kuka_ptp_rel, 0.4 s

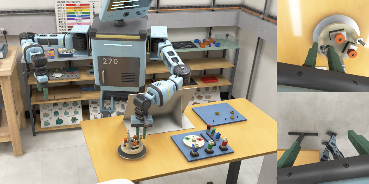R joints 99 92 -91 129 -94 86 91, 304 -431 225, 0 -1 -100, -81 -58 1, 110. L joints 88 27 -92 76 -101 79 56, 539 163 105, 0 0 -100, 11 -99 0, 23. Torso joints 496. Base. Camera 1931 187 1074, -89 -3 -45, -4 100 2

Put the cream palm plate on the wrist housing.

R: PTP_REL {A1 0.11, A2 -0.05, A3 0.12, A4 0.10, A5 0.05, A6 0.14, A7 0.14}
L: PTP_REL {A1 4.94, A2 9.52, A3 0.36, A4 8.81, A5 3.35, A6 3.69, A7 -1.33}
L: GRIP(36.3)
